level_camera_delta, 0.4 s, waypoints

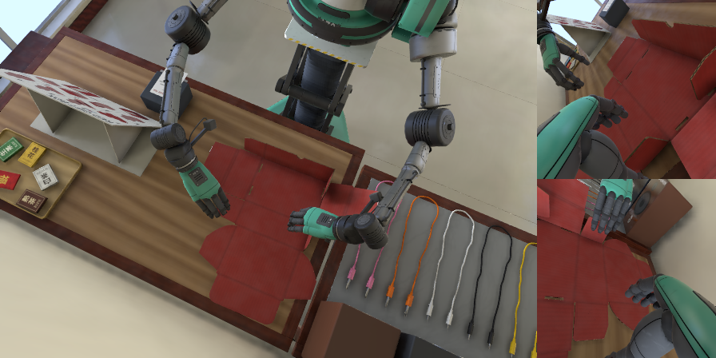R -122 872 261, 8 99 -8, 63 -11 -77, 86, tips 15 -4 124, 21 98 126, 4 97 125, -12 97 122, -28 96 106. L 148 887 171, -9 99 -14, 84 0 -55, 86, tips 15 4 125, 21 -97 126, 4 -97 125, -12 -98 121, -27 -97 106. Base. Camera 975, 3 94 34, 100 -3 0

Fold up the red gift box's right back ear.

R500505492500495500501t500501500i500499500m500500500r500500500l500501499 L483477542510476497501t500500500i500500500m500500500l500500500 B500500500
